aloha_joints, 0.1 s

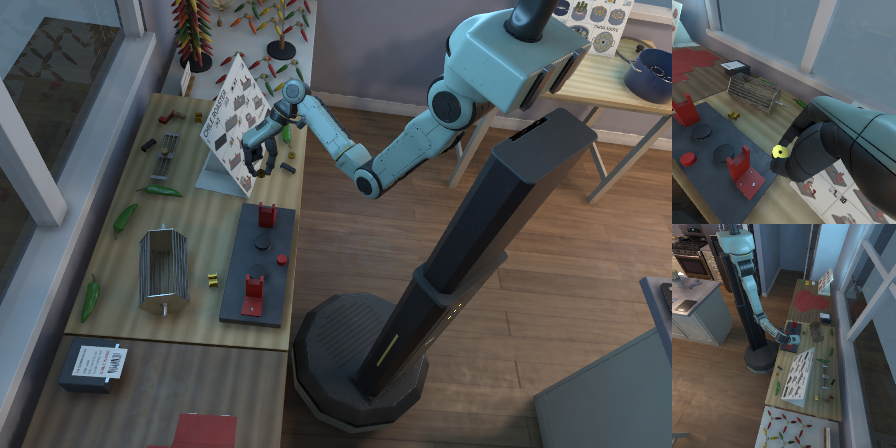R joints -6 13 94 43 -101 -42, 498 204 212, -35 15 -93, 40 92 0, 11, tips 20 34 149, 21 73 150, 8 54 76, -14 52 67. Torso joints 823. Base. Camera -301 766 1352, 37 -45 -81, -62 -77 15
[-0.104, 0.234, 1.639, 0.758, -1.762, -0.734, 0.10, 0.020, 0.034, 0.149, 0.021, 0.073, 0.150, 0.008, 0.054, 0.076, -0.014, 0.052, 0.067, 0.823, 0.000, 0.000, 0.000]

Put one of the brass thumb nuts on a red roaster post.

[-0.092, 0.183, 1.549, 0.745, -1.661, -0.833, 0.00, 0.022, 0.052, 0.144, 0.024, 0.055, 0.144, 0.008, 0.054, 0.076, -0.013, 0.052, 0.068, 0.824, 0.000, 0.000, -0.001]
